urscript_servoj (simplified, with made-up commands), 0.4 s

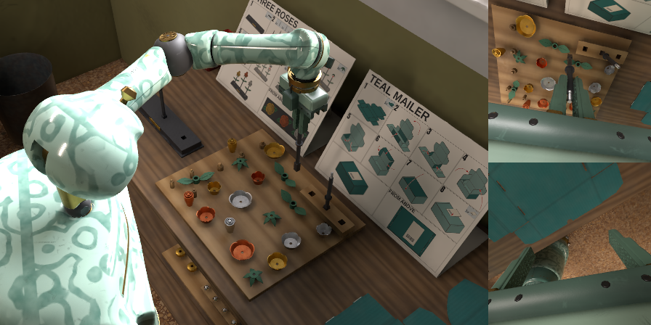R joints 95 57 -77 91 131 -124 77, 522 -355 225, 0 0 -100, 0 -100 0, 110. L joints 98 47 -77 83 131 -126 98, 559 308 241, 1 0 -100, 31 -95 0, 9. Torso joints 295. Base. Camera 161 -558 1127, 20 65 -73, 95 -30 -1
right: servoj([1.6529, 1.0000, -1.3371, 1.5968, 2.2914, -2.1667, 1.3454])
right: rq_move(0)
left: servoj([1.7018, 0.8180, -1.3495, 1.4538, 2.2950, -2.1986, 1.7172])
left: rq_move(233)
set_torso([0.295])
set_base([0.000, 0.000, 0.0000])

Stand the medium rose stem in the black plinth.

right: servoj([1.6534, 1.0007, -1.3373, 1.5986, 2.2913, -2.1670, 1.3467])
left: servoj([1.7549, 1.1142, -1.3572, 1.6686, 2.4217, -2.2685, 1.6936])
left: rq_move(255)
set_base([0.000, 0.000, -0.0001])
